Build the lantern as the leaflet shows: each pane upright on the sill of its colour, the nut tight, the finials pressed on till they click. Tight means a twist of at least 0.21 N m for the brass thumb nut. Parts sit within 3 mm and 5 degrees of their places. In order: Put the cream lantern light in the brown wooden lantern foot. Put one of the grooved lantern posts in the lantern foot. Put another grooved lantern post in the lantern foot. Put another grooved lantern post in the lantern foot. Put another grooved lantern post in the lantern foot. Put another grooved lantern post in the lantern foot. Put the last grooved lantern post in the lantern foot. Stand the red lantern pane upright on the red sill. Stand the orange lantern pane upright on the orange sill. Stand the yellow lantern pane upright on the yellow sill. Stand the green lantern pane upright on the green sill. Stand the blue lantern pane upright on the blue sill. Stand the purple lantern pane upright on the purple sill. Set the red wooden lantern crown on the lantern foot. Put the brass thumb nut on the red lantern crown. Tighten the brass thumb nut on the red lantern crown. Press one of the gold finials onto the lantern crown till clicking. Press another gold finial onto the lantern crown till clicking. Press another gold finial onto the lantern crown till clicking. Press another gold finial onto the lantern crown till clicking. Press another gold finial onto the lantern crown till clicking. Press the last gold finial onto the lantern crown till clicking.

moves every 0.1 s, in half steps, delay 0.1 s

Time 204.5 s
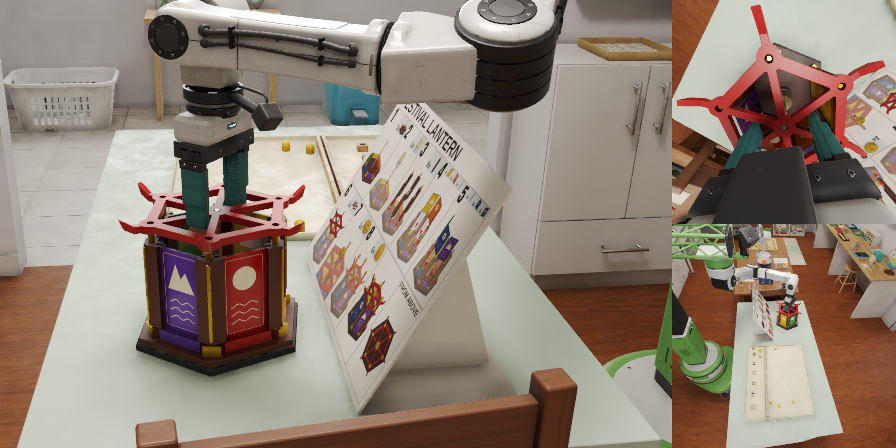C523 R464604486500600500548500587067e540544453

R500516500
R500510500
hold
hold
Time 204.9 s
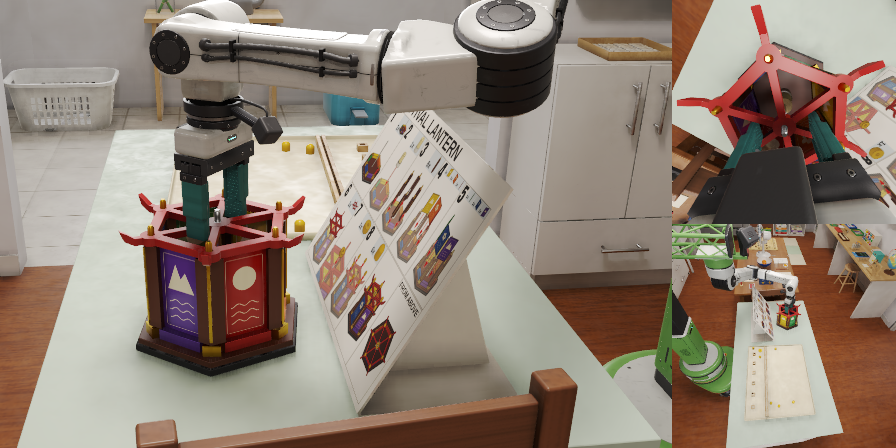C523 R464607486500600500549500587067e540546454

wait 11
R500500500500502500516
hold
hold
hold
hold
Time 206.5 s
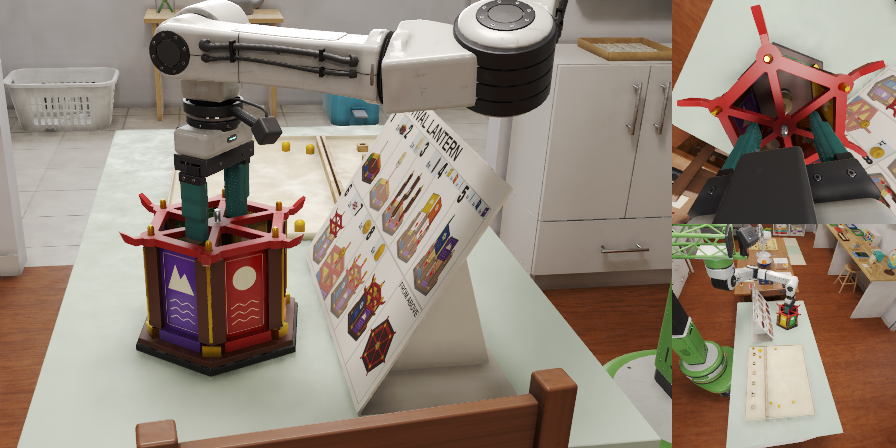C523 R464607486500600500549500587079e540545454

hold
hold
hold
R501484501500498500460
R501464501
